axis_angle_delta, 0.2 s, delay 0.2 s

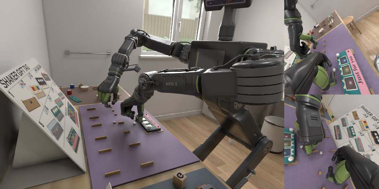R 522 -115 60, 0 -1 -100, 71 70 0, 9, tips 18 30 106, 17 65 108, 6 44 74, -10 40 66, -22 39 59. L 448 -12 23, 1 2 -100, -24 97 1, 9, tips 18 -30 106, 18 -64 108, 7 -43 74, -10 -40 66, -21 -39 60. Base. Camera 683 568 345, -40 -86 -31, -91 40 5

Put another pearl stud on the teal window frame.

right position: 0.0 0.0 0.0; gripper: 1.0; thumb: 0.0 0.0 0.0; index: 0.0 0.0 0.0; middle: 0.0 0.0 0.0; ring: 0.0 0.0 0.0; little: 0.1 0.0 0.0
left position: 0.0 0.0 -1.5; rotation: 0.52 -0.85 -0.02 0.7; gripper: 0.8; thumb: 0.0 0.0 0.0; index: 0.0 0.0 0.0; middle: 0.0 0.0 -0.1; ring: 0.0 0.0 -0.1; little: 0.0 0.0 0.0
base: 0.0 0.0 0.0
